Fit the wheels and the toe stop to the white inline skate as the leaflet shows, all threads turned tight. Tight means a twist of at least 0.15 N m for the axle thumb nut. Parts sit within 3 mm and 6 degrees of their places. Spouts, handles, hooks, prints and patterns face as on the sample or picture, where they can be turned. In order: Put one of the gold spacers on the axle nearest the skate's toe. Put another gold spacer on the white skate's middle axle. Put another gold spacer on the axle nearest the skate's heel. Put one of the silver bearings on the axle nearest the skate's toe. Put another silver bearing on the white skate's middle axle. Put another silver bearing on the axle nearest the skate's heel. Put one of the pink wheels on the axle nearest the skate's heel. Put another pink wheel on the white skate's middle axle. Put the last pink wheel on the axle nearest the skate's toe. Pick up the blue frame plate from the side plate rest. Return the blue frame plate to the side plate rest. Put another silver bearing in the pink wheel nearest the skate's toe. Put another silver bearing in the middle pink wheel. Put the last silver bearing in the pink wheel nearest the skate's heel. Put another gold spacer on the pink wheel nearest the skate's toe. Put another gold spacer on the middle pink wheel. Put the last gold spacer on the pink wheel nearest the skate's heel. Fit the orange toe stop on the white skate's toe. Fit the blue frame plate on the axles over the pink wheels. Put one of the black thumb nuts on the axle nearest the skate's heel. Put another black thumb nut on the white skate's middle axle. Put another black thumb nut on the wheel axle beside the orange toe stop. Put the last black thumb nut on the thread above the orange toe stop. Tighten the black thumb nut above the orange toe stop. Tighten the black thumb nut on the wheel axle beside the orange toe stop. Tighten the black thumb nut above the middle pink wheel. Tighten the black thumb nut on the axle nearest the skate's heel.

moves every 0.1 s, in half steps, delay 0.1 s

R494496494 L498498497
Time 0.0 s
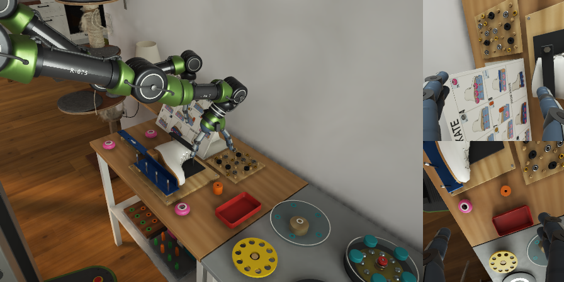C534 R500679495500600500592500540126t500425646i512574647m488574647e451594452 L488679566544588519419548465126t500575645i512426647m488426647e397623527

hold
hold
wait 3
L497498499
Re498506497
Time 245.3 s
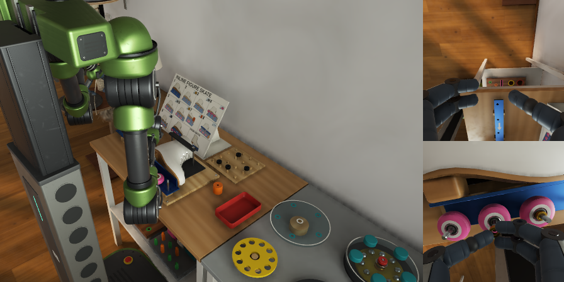C534 R431718524500600499558500419001t500491628i512511631m488508631e447686427 L352698641500600499583500555039t500528629i512473631m488473631e358681557

R501538497
R501530497
Rm500499500
Ri500496498
hold
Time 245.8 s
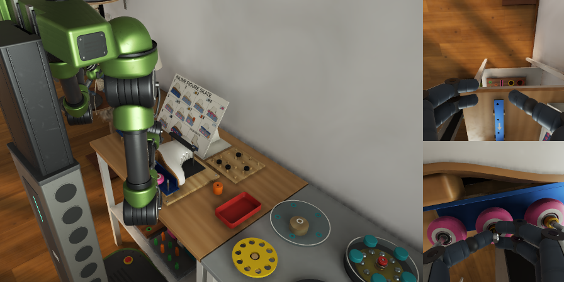C534 R431724524500600499558500419001t500491628i512511631m488508630e447686425 L352698641500600499583500555039t500528629i512473631m488473631e358681557

hold
Rt500501499i500498499
Rt500500501i500499500
R501500497t500498500i500502500m500502500
Rt500497500i500503500m500504500
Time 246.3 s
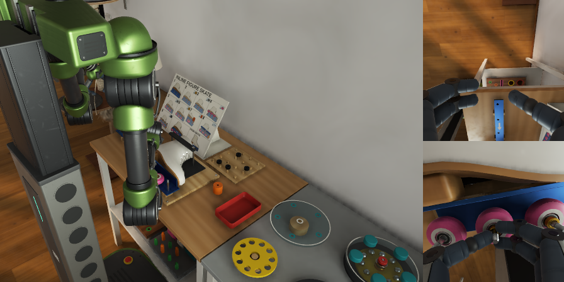C534 R431724524500600500558500419001t500491628i512511631m488507630e447686425 L352698641500600499583500555039t500528629i512473631m488473631e358681557

R501500497t500496500i500505500m500505500
Rt500496500i500503500m500505500
Rm500505501
Rt500498501m500504500
R499494498t500498501
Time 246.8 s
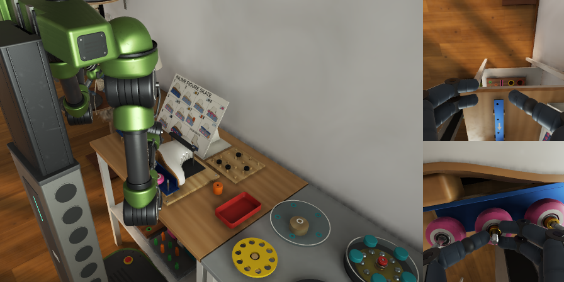C534 R431725524500600499558500419011t500486628i512515631m488513630e447686425 L352698641500600499583500555039t500528629i512473631m488473631e358681557

R501486497t500498501m500501500
R501468497
R501444497
R501432497
R501434497
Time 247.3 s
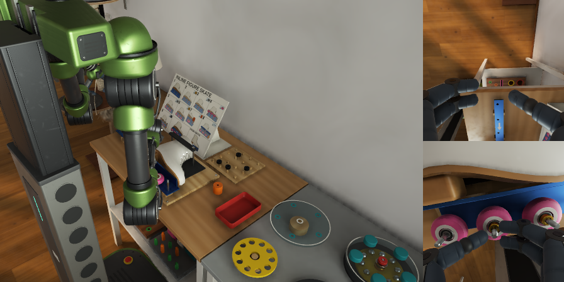C534 R431721524500600500558500419014t500484629i512515631m488515631e447686426 L352698641500600499583500555039t500528629i512473631m488473631e358681557

R500450496
R500468496
hold
hold
hold
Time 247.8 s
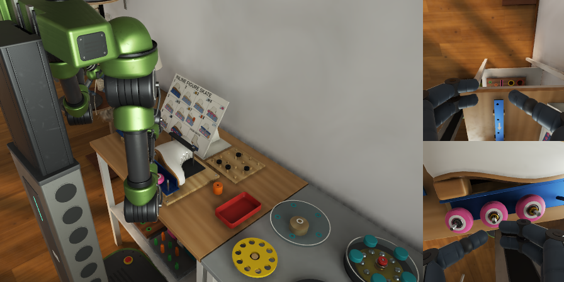C534 R431711524500600500558500419014t500484629i512515631m488515631e447687429 L352698641500600499583500555039t500528629i512473631m488473631e358681557

R499500498
hold
hold
R499500498
hold
R499500498
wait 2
Rt500497503i500502502m500502502
Rt500485513i500514511m500514512
Rt500463519i500535518m500536518
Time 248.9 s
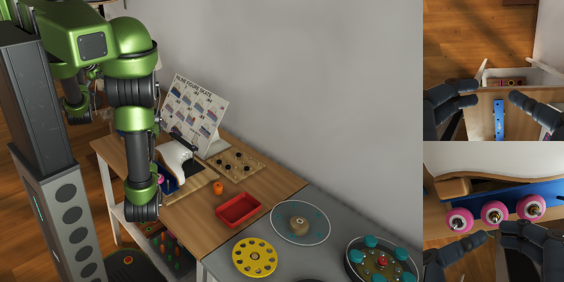C534 R431711524500600499558500419017t500482631i512517632m488516632e447687429 L352698641500600499583500555039t500528629i512473631m488473631e358681557

Rt500451513i500548513m500548513
Rt500458504i500543504m500543504
Rt500476498
Rt500489498i500512498m500512498
Rt500496499i500504499
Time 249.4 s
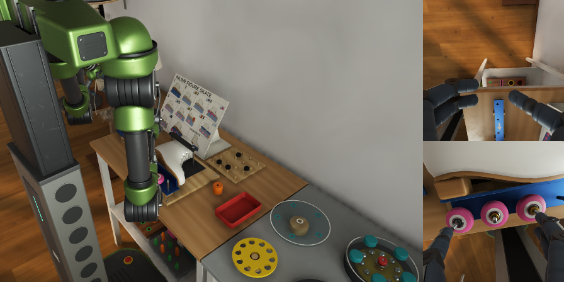C534 R431711524500600499558500419126t500428646i512571647m488571648e447687429 L352698641500600499583500555039t500528629i512473631m488473631e358681557

hold
R501498497 L501496497
R501490497e500488500 L501488497e500488500
R501476497e500476500 L499474498e500476500
R499460498e500460500 L499458498e500460500
R499446498e501450502 L498446497e499450503
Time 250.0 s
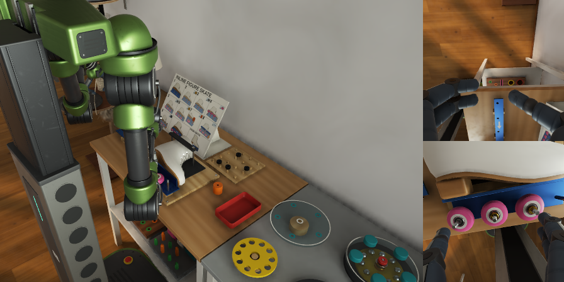C534 R431709524500600499558500419126t500425646i512574647m488574647e447686429 L352696641500600499583500555039t500528629i512473631m488473631e358679557

R499434498e500446504 L500432496e499442506
R501432497e500444504 L501430497e499442506
R501436497e499444503 L501434497e499442503
R501440497e500444500 L501440497e501442502
R501442497e500442500 L501442497e500442500
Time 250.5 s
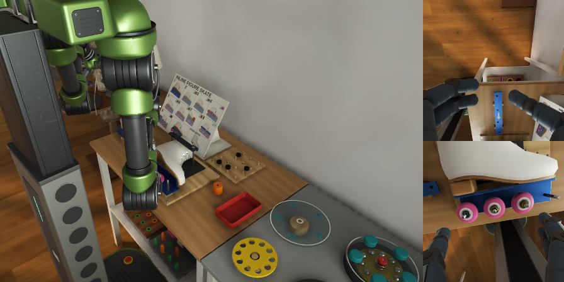C534 R431697524500600500558500419126t500425646i512574647m488574647e447675430 L352684641500600499583500555039t500528629i512473631m488473631e358669557

R500442496e500442500 L501440497e500442500
R500442496e500442500 L500440496e500442500
R500442496e500442500 L500440496e500442500
R501442497e500442500 L500440496e500442500
R501440497e501442502 L501440497e500442500
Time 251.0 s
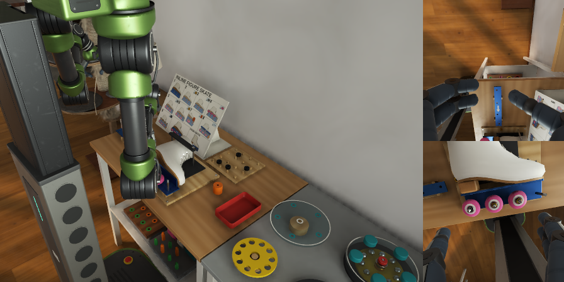C534 R431685524500600499558500419126t500425646i512574647m488574647e447664430 L352672641500600499583500555039t500528629i512473631m488473631e358657557

R501442497e500442500 L501442497e500442500
R499444498e500442500 L501442497e500442500
R499442498e500442500 L501440497e500442500
R501444497e500442500 L501440497e500442500
R501446497e501442497 L501444497e500442500
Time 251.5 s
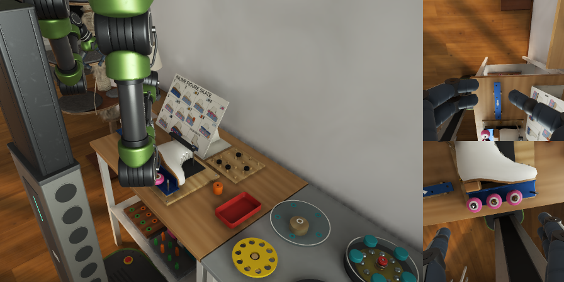C534 R431674524500600499558500419126t500425646i512574647m488574647e447652430 L352661641500600499583500555039t500528629i512473631m488473631e358645557

R500454496e501442494 L500454496e501444494
R500468496e501456494 L500468496e501458494
hold
hold
hold
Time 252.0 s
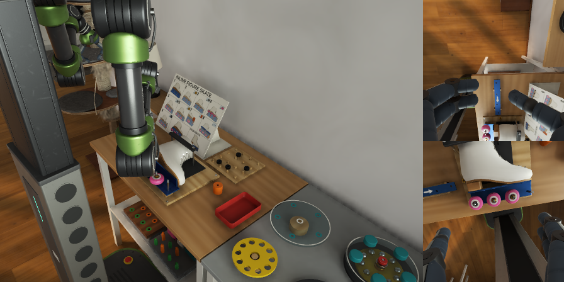C534 R431667524500600499558500419126t500425646i512574647m488574647e447642429 L352654641500600499583500555039t500528629i512473631m488473631e358636557

hold
R521502492502502499500t500506500i500494500m500494500 L515510483t500494500i500506500m500506500
R547512485502506499500t500512500i500488500m500488500 L533526465500502500500t500493500
R584530476502510499500 L558550438t500493497i500505498m500505498
R615548468500514500500t500510499i500490499m500490499 L578568418499504498500t500498500i500503500m500503500
R636564464500516500500t500510499i500490499m500490499 L593584404t500496501i500505500m500505500
